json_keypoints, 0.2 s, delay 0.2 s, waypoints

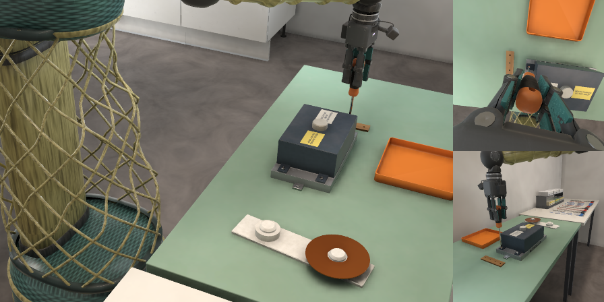R 832 95 1012, 0 0 -100, -16 -99 0, 30. Camera 1088 -1362 1701, -32 78 -54, 92 40 3
{"arm": {"points": [832.7, 94.5, 1132.0, 836.4, 119.9, 1012.1, 828.5, 70.2, 1011.9]}}

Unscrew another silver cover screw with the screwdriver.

{"arm": {"points": [833.3, 95.2, 1132.8, 850.5, 107.5, 1012.9, 816.4, 84.5, 1012.7]}}
